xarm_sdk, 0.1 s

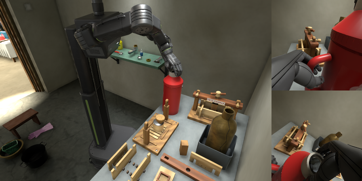R 518 -32 306, 0 0 -100, 85 -53 -1, 68, tips 15 -1 105, 17 79 105, 3 79 105, -10 77 102, -23 77 91. L 537 46 142, -18 -72 -67, -97 24 0, 12, tips 13 -27 104, 18 -51 106, 3 -52 105, -10 -52 102, -24 -53 92. Base. Camera 546 -929 769, -25 79 -56, 96 27 -5
right.set_servo_cartesian([517.6, -31.6, 305.6, -179.7, 0.0, 57.7])
right.set_gripper_position(715)
right.move_thumb(14.9, -1.2, 105.0)
right.move_index(17.1, 79.1, 105.2)
right.move_middle(3.2, 79.2, 104.9)
right.move_ring(-10.2, 77.0, 101.9)
right.move_little(-23.4, 76.8, 90.8)
left.set_servo_cartesian([536.7, 45.6, 142.1, 180.0, -48.3, -104.1])
left.set_gripper_position(127)
left.move_thumb(12.8, -26.9, 104.4)
left.move_index(17.7, -51.2, 105.7)
left.move_middle(3.1, -51.8, 105.4)
left.move_ring(-10.3, -52.0, 102.1)
left.move_little(-23.6, -53.3, 91.8)
base.move(0.0, 0.0, 0.0)

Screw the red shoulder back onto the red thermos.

right.set_servo_cartesian([517.5, -31.4, 305.7, -179.7, 0.0, 58.7])
right.set_gripper_position(730)
right.move_thumb(13.7, -1.7, 104.5)
right.move_index(17.1, 79.9, 105.1)
right.move_middle(3.3, 80.1, 104.8)
right.move_ring(-10.2, 80.6, 101.7)
right.move_little(-22.9, 79.9, 89.8)
left.set_servo_cartesian([536.6, 45.7, 142.1, 179.9, -48.2, -104.1])
left.set_gripper_position(126)
left.move_thumb(12.7, -26.7, 104.4)
left.move_middle(3.1, -52.6, 105.4)
left.move_ring(-10.3, -51.6, 101.7)
left.move_little(-23.2, -54.0, 91.7)
base.move(-0.1, 0.1, 0.0)
